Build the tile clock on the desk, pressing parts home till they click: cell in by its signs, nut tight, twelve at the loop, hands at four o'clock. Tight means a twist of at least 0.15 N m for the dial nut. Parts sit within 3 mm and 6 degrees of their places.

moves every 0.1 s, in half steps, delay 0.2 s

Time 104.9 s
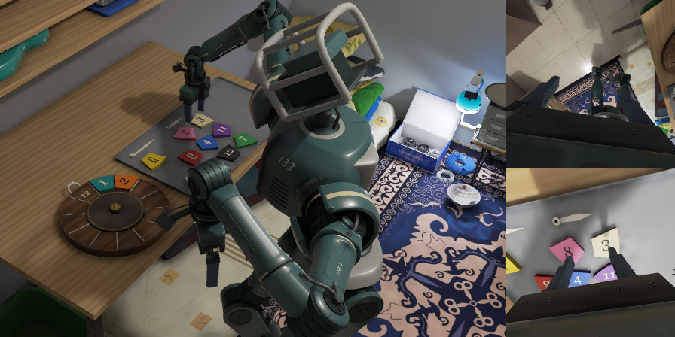C541 R470840708500600500551501586064e525737689 L490758479499600500478500598110e538734430

R501514504
R500506500
hold
hold
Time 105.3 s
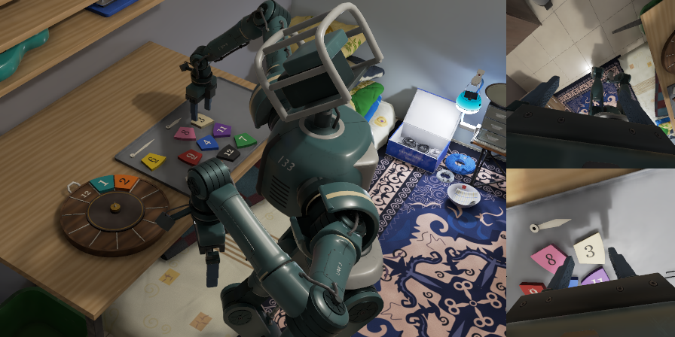C541 R473844713500600500553500585064e524739689 L489758479499600500478500598110e538734430

hold
R499512496
R499522496497502499500
R501526497
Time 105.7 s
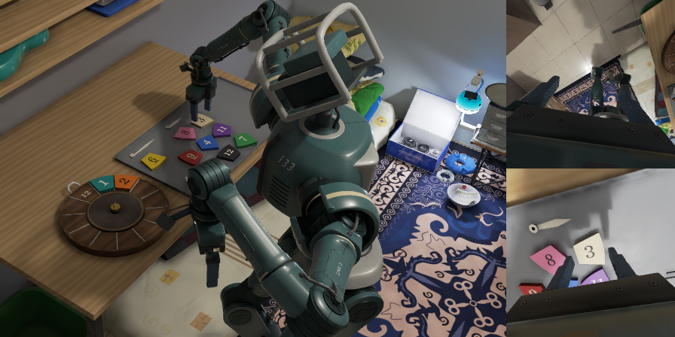C541 R473844713500600500553500585064e524739689 L490758479499600500478500598110e538734430

R502522499500500500500
R500514500
R498506501
hold
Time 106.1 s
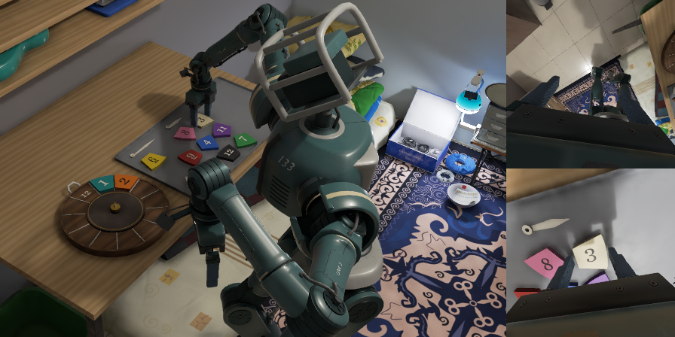C541 R473849713501600500553500585064e522742690 L490758479499600500478500598110e538734430

R500500500500500500460
R500498500500500500460
R500498500500500500460
R500500500500500500490
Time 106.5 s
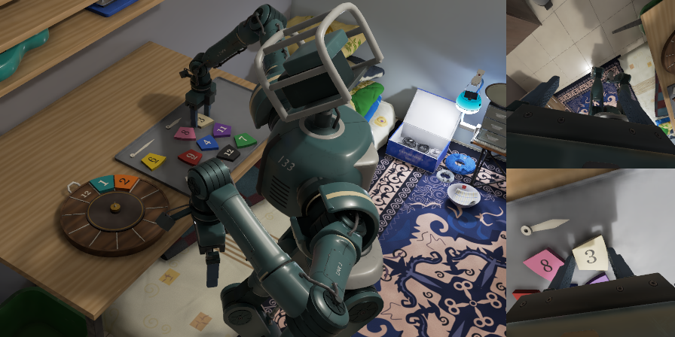C541 R473850713501600500553500585058e522742690 L490758479499600500478500598110e538734430

R500500500500500500490
R500500500500500500490
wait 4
R500480500
R499460496
R493446481
R483448459
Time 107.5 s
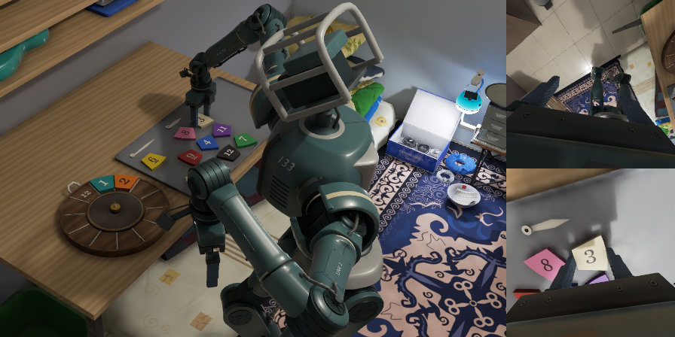C541 R473849713501600500553500585057e522741690 L489758479499600500478500598110e538734430

R472466429e509482497
R462486403498502501500
R455496389
R454500387
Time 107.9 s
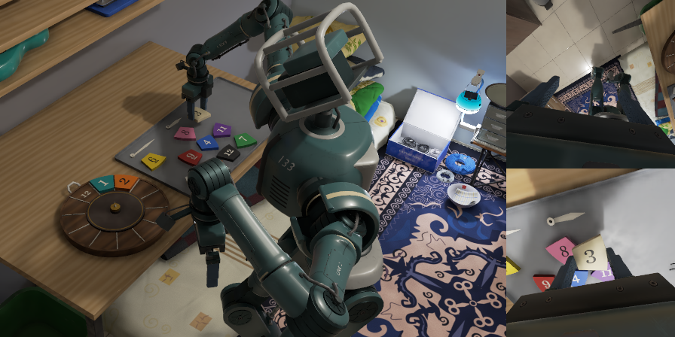C541 R470838705501600500553500585057e525735689 L490758479499600500478500598110e538734430

R453502385499502498500
R453502385
R453502385498502501500
R454502387
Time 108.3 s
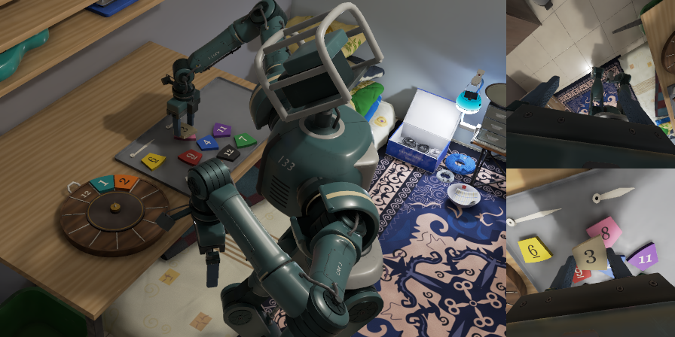C541 R462838684500600500554500584057e521739689 L490758479499600500478500598110e538734430

R453500385
R453500385500502500500
R451500386
R454502387500502500500e433594463
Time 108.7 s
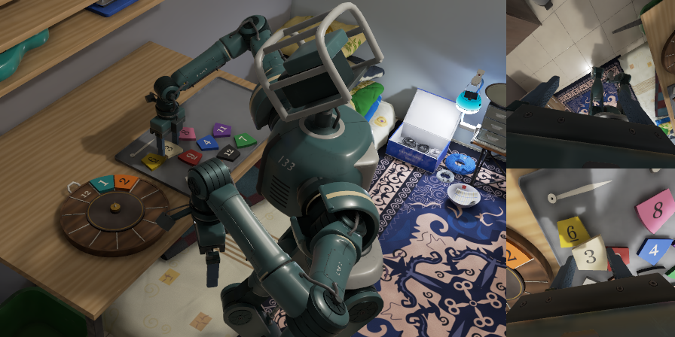C541 R452838661501600500555500584057e512753689 L490758479499600500478500598110e538734430

R456502393
R460502404
R472508431
R485512459
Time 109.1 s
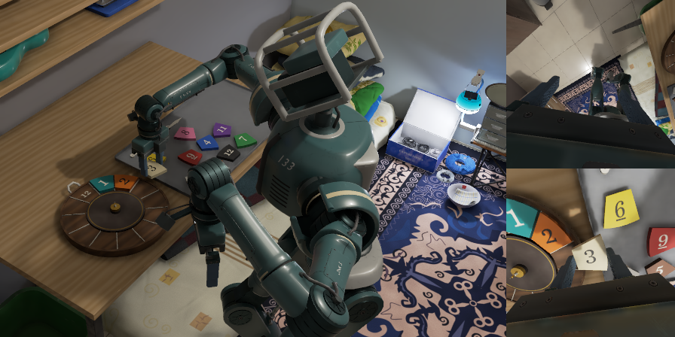C541 R441838634501600500556499583057e498773682 L489758479499600500478500598110e538733430

R494512483
R500510494
hold
hold
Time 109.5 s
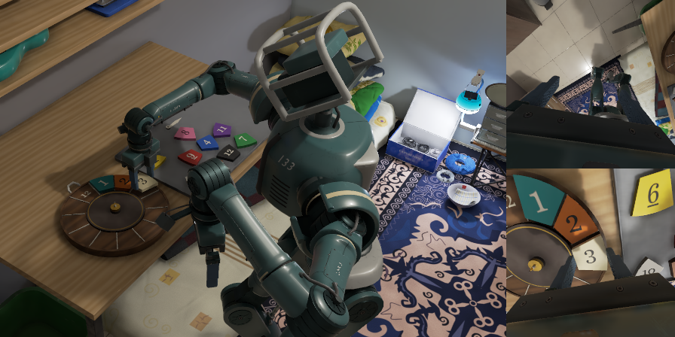C541 R437840624501600500556499583057e491781675 L489758479499600500478500598110e538734430

hold
R501512502500502500500
R501522502
R501526502
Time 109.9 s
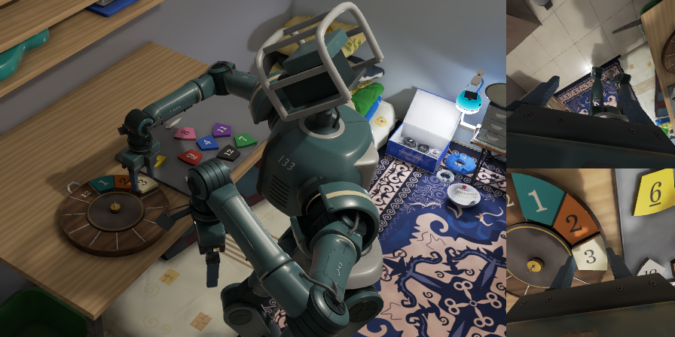C541 R437841624501600500556500583057e492781675 L490758479499600500478500598110e538734430

R500522500
R501520502
R503522501
R503524501
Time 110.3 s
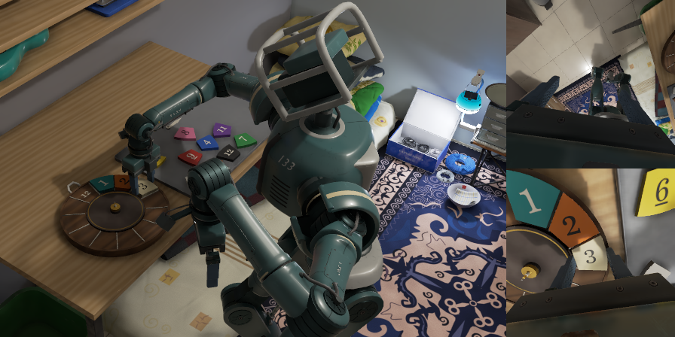C541 R437845624501600500557500582057e492783675 L490758479499600500478500598110e538733430

hold
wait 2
R503508501
R501498502501500497510
R501496502499500498507
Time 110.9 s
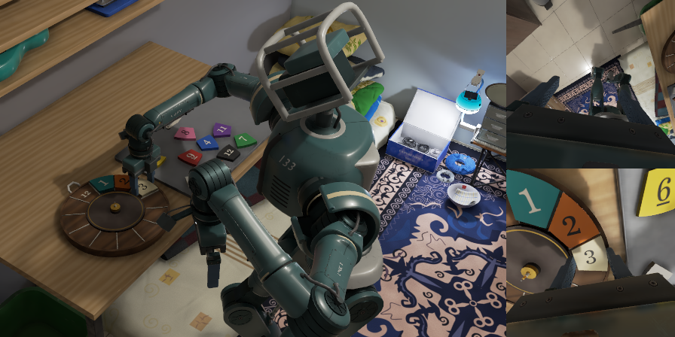C541 R437845624500600500557500582057e492783675 L490758479499600500478500598110e538734430

hold
hold
hold
hold
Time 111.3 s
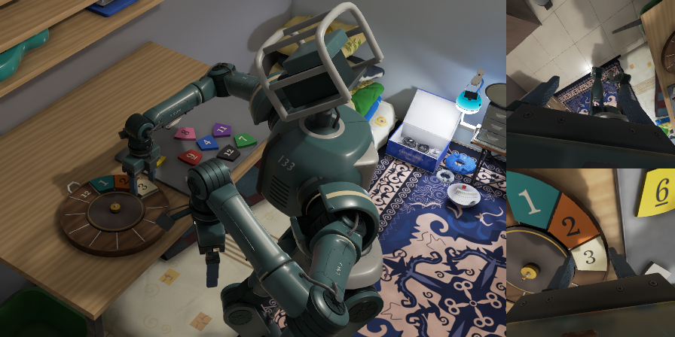C541 R437845624501600500557500582064e492782675 L490758479499600500478500598110e538734430

R503482501
R507468508500502500500
R524472536500508500500
R546490566500514500500
R563498590500520500500
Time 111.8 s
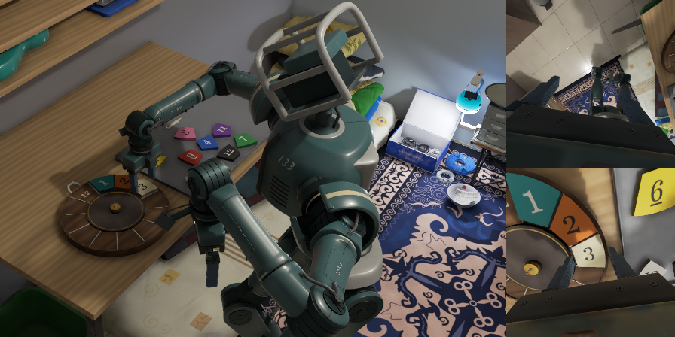C541 R438841625501600499557500582064e493781676 L489758479499600500478500598110e538733430

R570498598500522500500
R570498598500522500500
R570500598500522500500
R571500600502524499500
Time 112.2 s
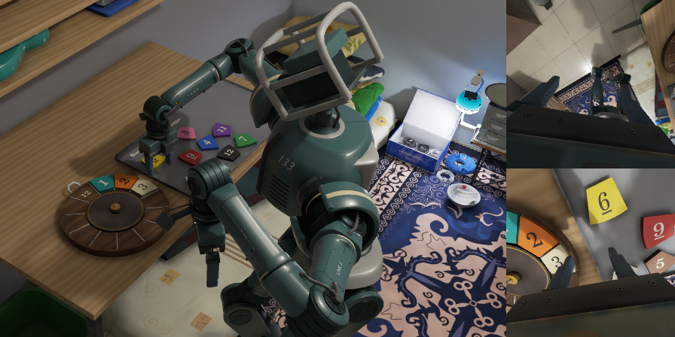C541 R450840641500600500567500574064e506765687 L490758480499600500478500598110e538734430

R571498600502524499500e552400498
R568498598500522500500
R568498598500522500500
R566500593500522500500
